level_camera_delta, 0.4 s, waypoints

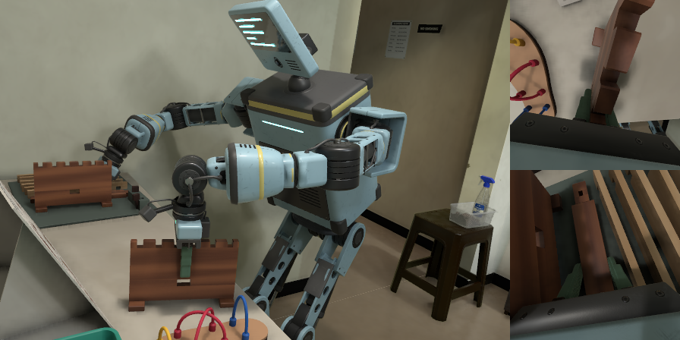R -505 520 1369, -46 85 -25, -48 0 88, 46. L -102 462 821, 0 100 0, -22 1 98, 15. Base. Camera 546, 3 27 96, 99 -10 0

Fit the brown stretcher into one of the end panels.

R501463500499500500490 L500493499500494500485 B500500500
